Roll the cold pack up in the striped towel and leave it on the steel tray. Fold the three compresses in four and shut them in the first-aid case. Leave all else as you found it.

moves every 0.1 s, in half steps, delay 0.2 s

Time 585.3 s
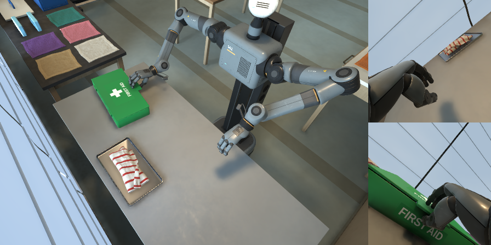C552 R432757516442573463439432460029t517524624i525569624m506570625r485570621e504692612 L555729390484598487576521561026t517474623i525432624m506432624r486432621e664652422

R499516502i500499501m500490499
hold
R499518502m500491498
hold
R499520502
R499522502i500500499m500491497
hold
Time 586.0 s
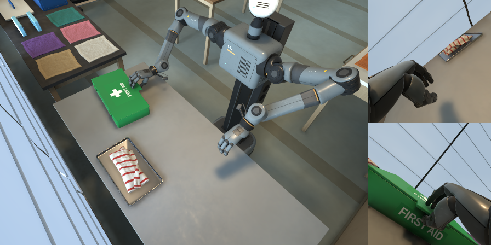C552 R432757516442573463439431460028t517524624i525568625m506569625r485570621e504693612 L555729390484598487576521561026t517474623i525432624m506432624r486432621e664652422

R499522502i500501499
R499524502
hold
R499526502
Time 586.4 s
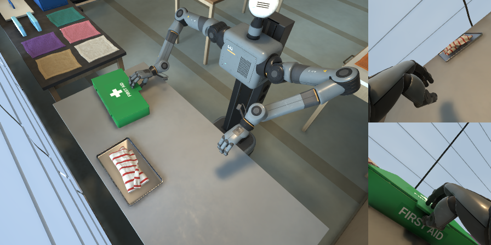C552 R432757516442572463440431460029t517524624i526569624m506570624r485570621e504693612 L555729390484598487576521561026t517474623i525432624m506432624r486432621e664652422

Rm500489498
Ri500499501
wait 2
Rm500488497
R499522502t500495500i501505500m500494498r500505500 Lt500506500i501494500m500494500r499494500
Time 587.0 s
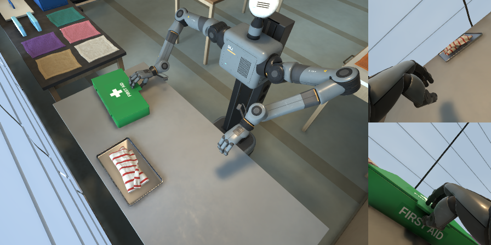C552 R432757516442572463440431460030t517524624i526569625m506571625r485570621e505694612 L555729390484598487576521561026t517475623i525432624m506432624r486432621e664652422

R499520502t500489500i501513500m500501499r499511500 Lt500512500i501488500m500488500r499488500
R499514502t500484500i502520499m500506499r499513500e498494499 Lt500517500i502484500m500484500r499487500
R497508501t500482500i502520499m500511501r499515500e497490498 Lt500518500i502482500m500482500r499485500
R497502498t500482500i502517499m500521501r498518500 Lt500518500i502482500m500482500r498482500
R498494499t500482499i501514500m500527499r498518500 Lt500518499i502482500m500482500r498481500
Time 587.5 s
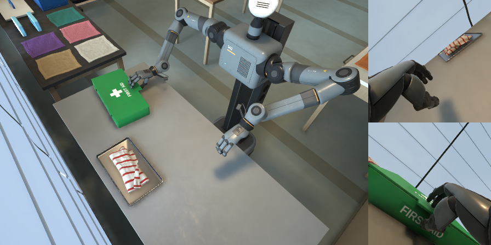C552 R432758516443574463439432460057t517509624i527588625m506578624r484583621e504692612 L554729390484598487576521561058t517490624i527416625m506416624r484418621e664652422

R502488501t500484498i501509500m500524499r499515500 Lt500517498i502484499m500483500r499485500
R502490501i501506500m500514500 Lr499491500
R502494501i500504499r499506499 Lr499493499
R502498501
